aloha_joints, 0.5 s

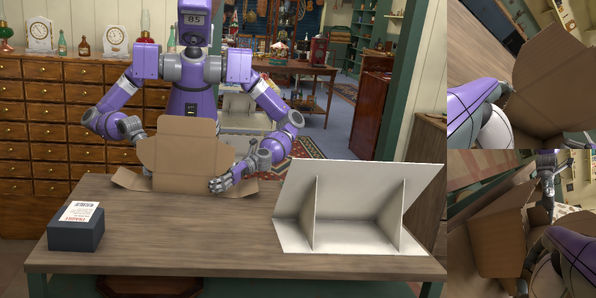R joints 30 43 -26 125 49 -51 -58, 450 -110 36, 63 1 -78, 6 100 6, 2, tips 16 33 107, 19 53 108, 7 46 62, -10 43 56. L joints 34 53 -41 104 142 -20 -5, 444 82 67, -7 -99 -9, -98 5 18, 96, tips 19 26 115, 21 -120 115, 4 -120 117, -13 -122 112. Torso joints 447. Base. Camera 1776 22 630, -94 7 -33, 5 100 7
[0.597, 0.919, -0.713, 1.814, 2.472, -0.355, -0.079, 1.00, 0.019, 0.026, 0.115, 0.021, -0.120, 0.115, 0.004, -0.120, 0.117, -0.013, -0.122, 0.112, 0.528, 0.742, -0.451, 2.184, 0.853, -0.895, -1.010, 0.02, 0.016, 0.033, 0.107, 0.019, 0.053, 0.108, 0.007, 0.046, 0.062, -0.010, 0.043, 0.056, 0.447, 0.000, 0.000, 0.000]

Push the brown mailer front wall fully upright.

[0.584, 0.908, -0.702, 1.809, 2.475, -0.362, -0.094, 1.00, 0.015, 0.026, 0.115, 0.021, -0.119, 0.116, 0.004, -0.120, 0.117, -0.013, -0.121, 0.112, 0.529, 0.741, -0.452, 2.180, 0.854, -0.893, -1.013, 0.25, 0.016, 0.020, 0.107, 0.017, 0.073, 0.108, 0.007, 0.044, 0.074, -0.010, 0.040, 0.065, 0.447, 0.000, 0.000, 0.000]
